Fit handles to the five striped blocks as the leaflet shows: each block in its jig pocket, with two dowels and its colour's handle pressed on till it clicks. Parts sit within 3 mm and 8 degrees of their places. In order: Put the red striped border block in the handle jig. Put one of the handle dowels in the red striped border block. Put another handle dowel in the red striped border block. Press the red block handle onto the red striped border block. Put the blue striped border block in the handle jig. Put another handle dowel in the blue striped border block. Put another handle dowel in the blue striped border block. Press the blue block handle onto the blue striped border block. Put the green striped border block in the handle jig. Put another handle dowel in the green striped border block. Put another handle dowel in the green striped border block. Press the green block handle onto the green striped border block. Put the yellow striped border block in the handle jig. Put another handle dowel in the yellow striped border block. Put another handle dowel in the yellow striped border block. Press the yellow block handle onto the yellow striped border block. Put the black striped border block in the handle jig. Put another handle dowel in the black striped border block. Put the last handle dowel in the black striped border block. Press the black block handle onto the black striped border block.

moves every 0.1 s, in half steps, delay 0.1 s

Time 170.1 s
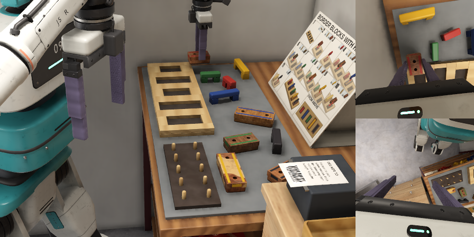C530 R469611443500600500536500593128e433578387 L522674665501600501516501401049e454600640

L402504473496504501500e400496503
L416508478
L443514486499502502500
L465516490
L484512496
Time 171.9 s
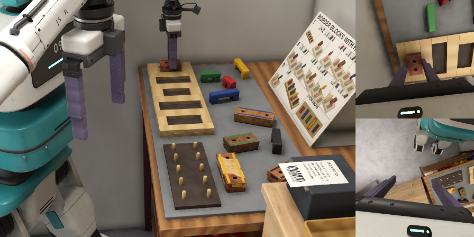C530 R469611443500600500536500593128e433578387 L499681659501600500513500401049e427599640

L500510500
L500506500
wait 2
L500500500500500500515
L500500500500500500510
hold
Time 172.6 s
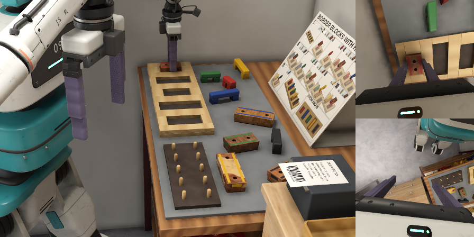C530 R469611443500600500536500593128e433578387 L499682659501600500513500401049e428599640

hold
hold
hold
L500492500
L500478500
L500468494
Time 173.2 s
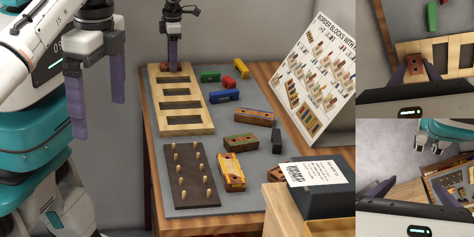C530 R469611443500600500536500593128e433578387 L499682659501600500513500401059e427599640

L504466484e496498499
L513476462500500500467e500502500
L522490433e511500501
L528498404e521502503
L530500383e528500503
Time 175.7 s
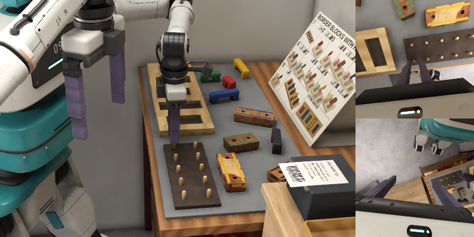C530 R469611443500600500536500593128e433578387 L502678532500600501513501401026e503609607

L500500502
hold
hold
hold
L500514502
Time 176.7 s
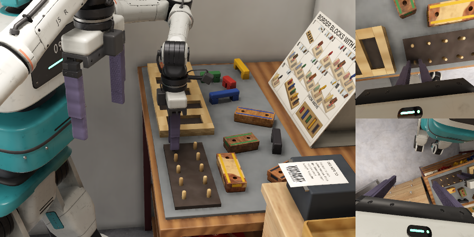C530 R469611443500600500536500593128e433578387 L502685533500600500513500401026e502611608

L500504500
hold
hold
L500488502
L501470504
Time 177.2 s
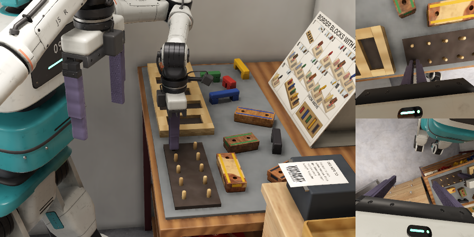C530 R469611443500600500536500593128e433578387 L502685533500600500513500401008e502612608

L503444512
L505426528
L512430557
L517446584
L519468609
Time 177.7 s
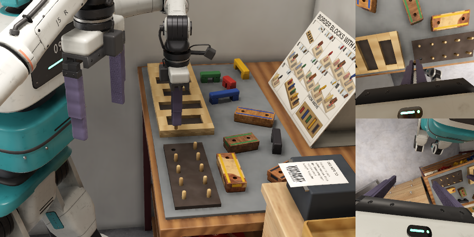C530 R469611443500600500536500593128e433578387 L504669542501600500513500401008e497606615

L519488623
L516498628
L511500627
L507500626e388492545
L503502627e394498531
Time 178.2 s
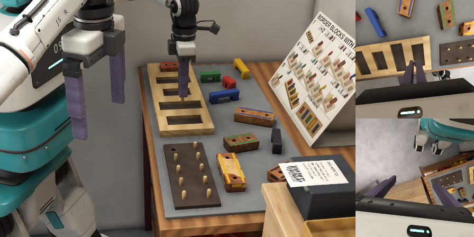C530 R469611443500600500536500593128e433578387 L508666576500600499513499401008e467602636

L499500626e400502521
L494500625
L488500625
L484500626
L480500625e437500497
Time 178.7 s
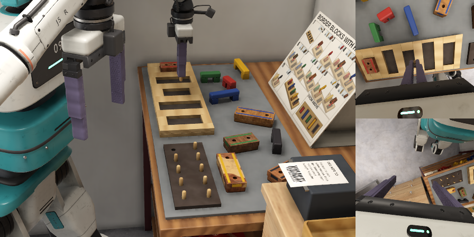C530 R469611443500600500536500593128e433578387 L506666611500600499513499401008e439601641

L477500623e447504495
L473500624e451498494
L467500622e459500494
L466502612
L469508599
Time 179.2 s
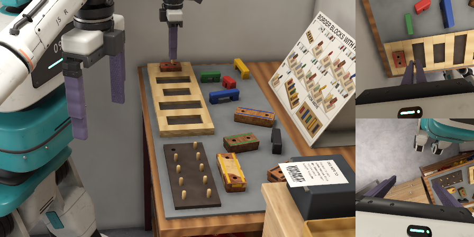C530 R469611443500600500536500593128e433578387 L499666645500600499513499401008e424601640

L476514570
L486516543
L495510520
hold
hold
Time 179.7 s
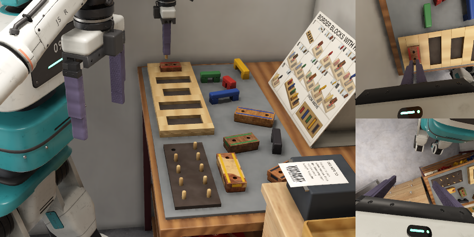C530 R469611443500600500536500593128e433578387 L494669659500600500513500401008e421600639

hold
hold
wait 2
L500514498
L500528498e498512500
L500530500
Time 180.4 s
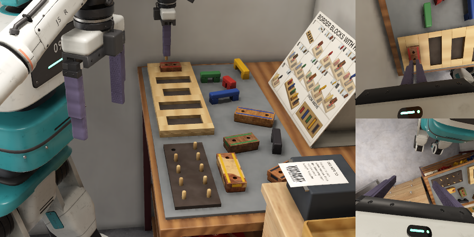C530 R469611443500600500536500593128e433578387 L494671658500600500513500401008e421600639

L500524500
L500520500
L500518500
L500516500
L500512500
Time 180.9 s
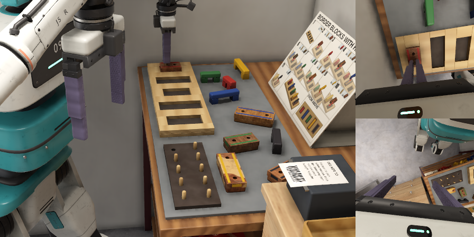C530 R469611443500600500536500593128e433578387 L494677658500600500513500401008e422602639

L500508500
hold
hold
L500500500500500500514
L500500500502500500510
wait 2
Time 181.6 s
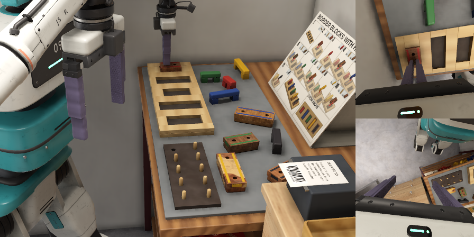C530 R469611443500600500536500593128e433578387 L494678658500600500513500401008e422602639

hold
hold
L500492500
L500478500
L500474498
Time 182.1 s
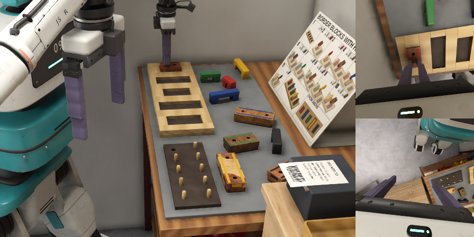C530 R469611443500600500536500593128e433578387 L494677658500600501513501401018e422602639

L500478492
L506488474498500500507e500502500
L512496448e500506500
L516500418e504502501
L520500392e513500503
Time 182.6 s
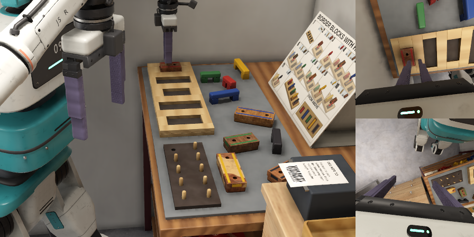C530 R469611443500600500536500593128e433578387 L496673650500600500513500401025e421602639

L523500377e522500505
L522500375e535502508
L524500374e549502506
L524500372e564502509
L523500370e580502505
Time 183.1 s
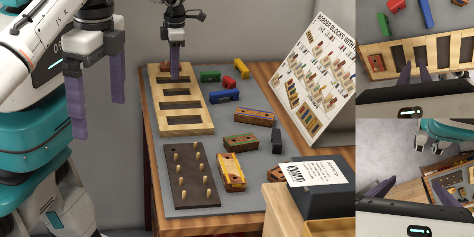C530 R469612443500600500536500593128e433578387 L502673616500600501513501401025e429602640

L526500372e591502502
L524502372
L524500372
L524500372
L524500372
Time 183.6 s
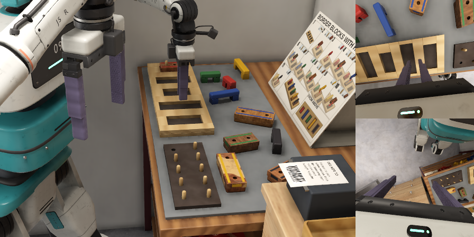C530 R469611443500600500536500593128e433578387 L507673584500600501513501401025e457602639

L524500372
L524500372
L523506379e610502419
L519514388e592500415
L516520409
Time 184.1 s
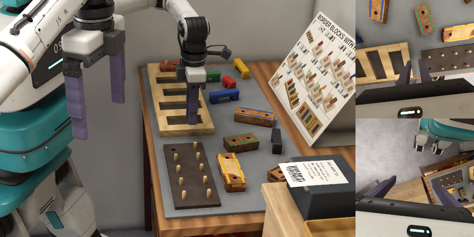C530 R469611443500600500536500593128e433578387 L514674550500600501513501401025e491604620

L512522441
L507518469
hold
hold
hold
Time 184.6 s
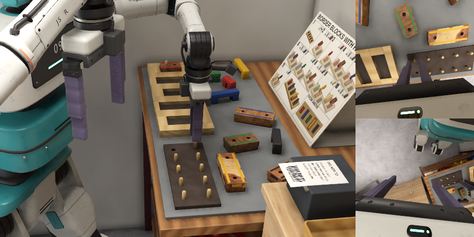C530 R469611443500600500536500593128e433578387 L516678535500600501513501401025e502605608

L500500500
hold
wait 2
L500514500
L500526500
L500528498498500500500
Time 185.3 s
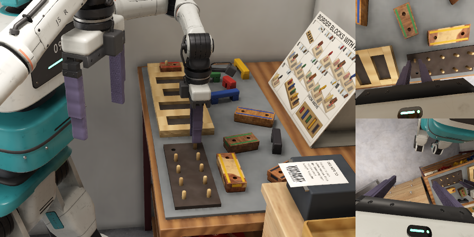C530 R469611443500600500536500593128e433578387 L516680535500600501513500401025e502606608

L501526498498500500474
L500518500
L500510500
hold
hold
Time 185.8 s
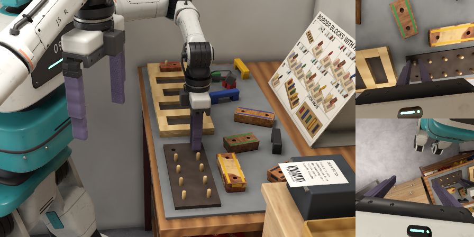C530 R469611443500600500536500593128e433578387 L517685535500600500513500401018e502608608

hold
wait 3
L500486500
L500468502
L499444513
L495426528
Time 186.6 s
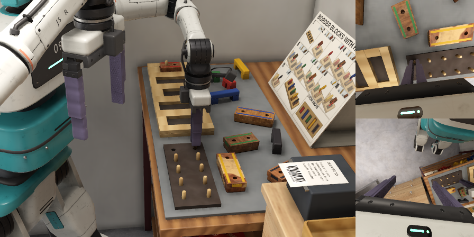C530 R469611443500600500536500593128e433578387 L517683535500600500513500401008e502607609

L492432558
L488448585
L488470606
L487490619
L484500626
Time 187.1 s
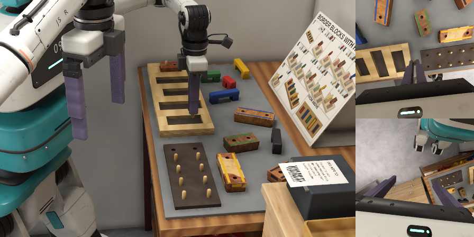C530 R469611443500600500536500593128e433578387 L515667550500600499513499401008e487602624

L484500626
L486500623
Re500500500 L486500623e392506531
L484500626e398510521
L484502626e408506511
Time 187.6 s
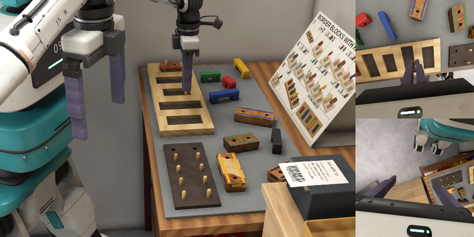C530 R469611443500600500536500593128e433578387 L511666584500600499513499401008e455602639

L484502626e422504503
L486500623e430506501
L486500623504500499500
L486500625
L486498625e472500497
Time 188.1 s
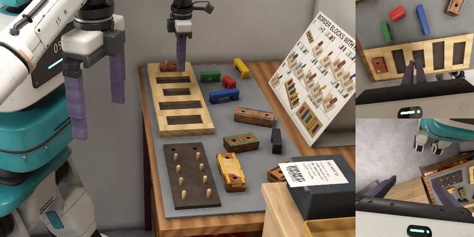C530 R469611443500600500536500593128e433578387 L506666622500600499513499401009e433604641

L485500621e483500498
L485504613e489498499
L488506598
L493512570
L498516542
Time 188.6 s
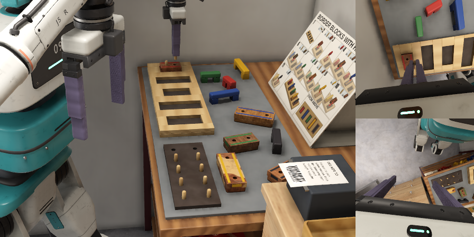C530 R469611443500600500536500593128e433578387 L502667651500600499513499401009e428603640

L501512518
hold
hold
L502500500
hold
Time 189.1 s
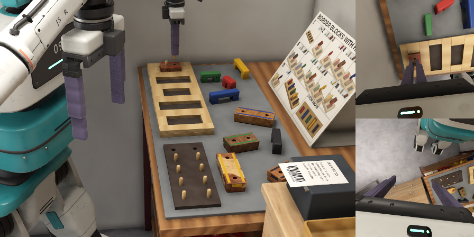C530 R469611443500600500536500593128e433578387 L501669660500600500513500401009e429603640

hold
hold
L502512500e502508500
L502526500e506512500
L502528500
L500522500
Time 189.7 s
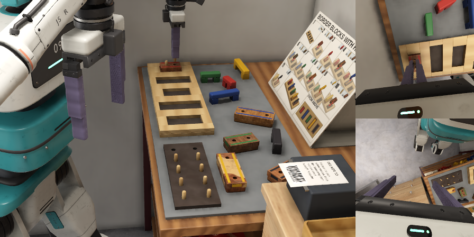C530 R469611443500600500536500593128e433578387 L502673659500600500513500401009e429605640

L498520500500500500500
L498518500
L502516500
L502512500
L500508500
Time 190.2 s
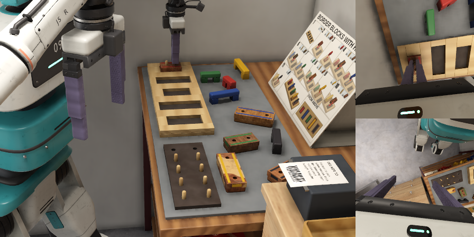C530 R469611443500600500536500593128e433578387 L502678659500600500513500401009e429605640

hold
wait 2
L500498500500500500515
L500500500500500500510
hold
L500500500
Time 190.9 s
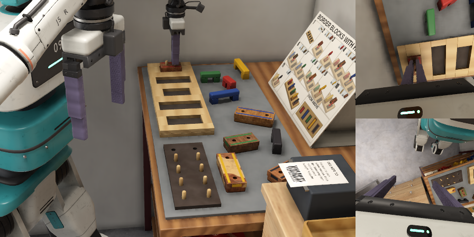C530 R469611443500600500536500593128e433578387 L502679659500600500513500401009e429605640

hold
hold
L500494500
L500482500
L500472500
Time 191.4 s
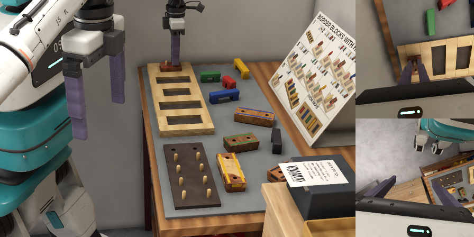C530 R469611443500600500536500593128e433578387 L502678659500600500513500401019e429605640

L501466498500502500500
L513474493500510500500
L529488484500522502500e530506503
L553498472500538502519
L573500461500554500500
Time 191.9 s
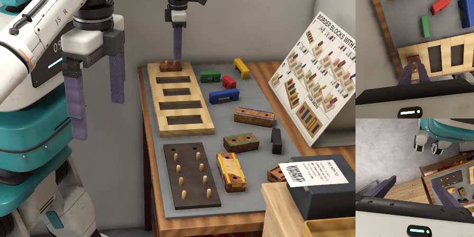C530 R469611443500600500536500593128e433578387 L505671658500600500505500400019e432604641

L587500451500566500500
L596500447500572500500
L600502446500574500500
L600502446500576498500
L593506450500570498500
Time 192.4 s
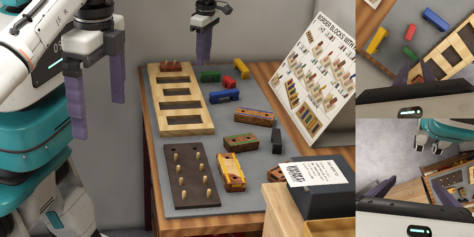C530 R469611443500600500536500593128e433578387 L529672645499600500445500416038e454603639

L580516457500560498500
L562522466500546498500
L538520480502530500500
L520514491502516500500
L507506496
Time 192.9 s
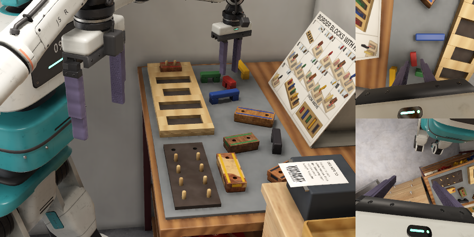C530 R469611443500600500536500593128e433578387 L548676634499600500411499454038e474603633

hold
L500500500500500498500
hold
hold
hold
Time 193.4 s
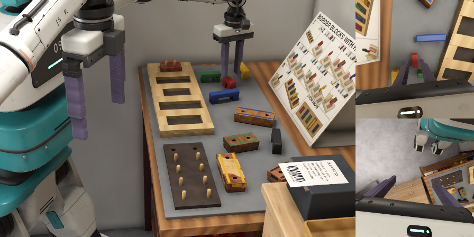C530 R469611443500600500536500593128e433578387 L549677634500600500410500456038e474603633

hold
L497516503
L497532505500498500500
L499538502
L500534500500500500476
L500522500
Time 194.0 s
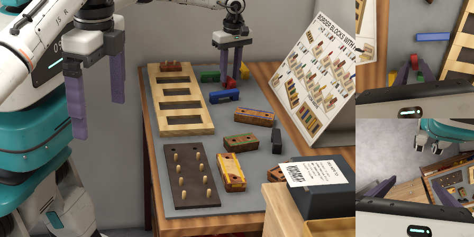C530 R469611443500600500536500593128e433578387 L549683634500600500411500455038e474603632

L500512500
hold
hold
hold
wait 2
L500484500
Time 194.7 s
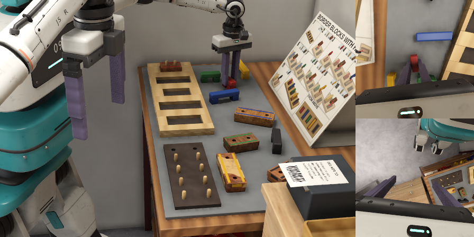C530 R469611443500600500536500593128e433578387 L549686634500600500410500455023e475604632

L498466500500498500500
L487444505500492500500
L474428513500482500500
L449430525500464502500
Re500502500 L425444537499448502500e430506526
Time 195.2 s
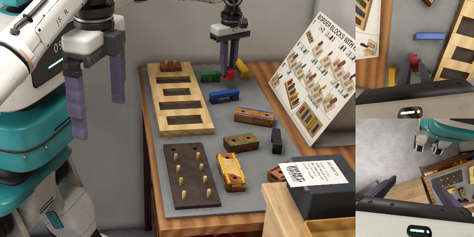C530 R469611443500600500536500593128e433578387 L546674636501600500414501449023e470602634

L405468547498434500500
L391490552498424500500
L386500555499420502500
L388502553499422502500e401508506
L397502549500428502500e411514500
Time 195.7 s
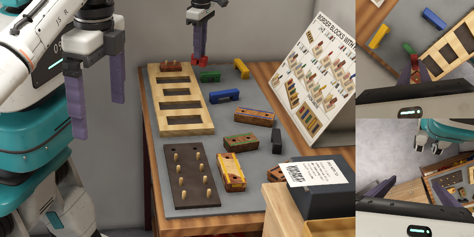C530 R469611443500600500536500593128e433578387 L523666647501600500454500411024e445604641

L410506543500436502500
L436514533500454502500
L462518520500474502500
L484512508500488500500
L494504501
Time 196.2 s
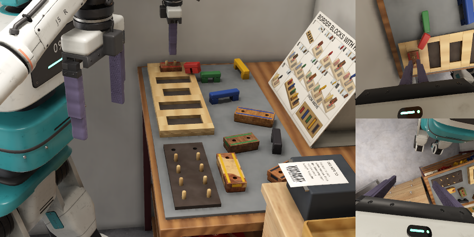C530 R469611443500600500536500593128e433578387 L499669659500600500512500401014e426606640

hold
L500500500500500500500
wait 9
L502500500500500500524
L506500499500506498500
L511500495500512494500
L524500490501524489500
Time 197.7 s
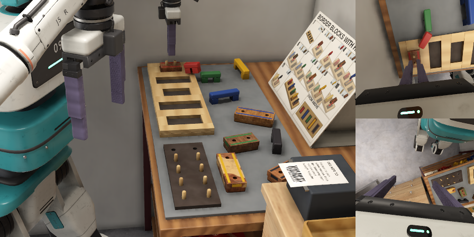C530 R469611443500600500536500593128e433578387 L498669659500600500513500401014e425606640

L535500485500536485500
L546498478498546482500
L551498475497552478500e504520499
L548498476495550479500e504520499
L538498480494540483500e508516500
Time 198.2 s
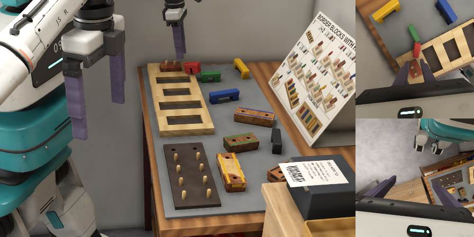C530 R469611443500600500536500593128e433578387 L509669654515599496475500403038e426608640

L527498485495528489500
L516500490498516492500
L507500494499508496500
hold
hold
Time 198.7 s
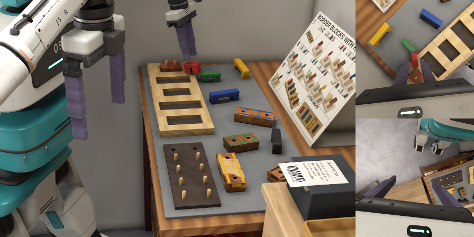C530 R469611443500600500536500593128e433578387 L515669650523597488453500412038e427611640

hold
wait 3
L502518500501500504500
L505534497502500508500
L509538496
L508534498502500501476
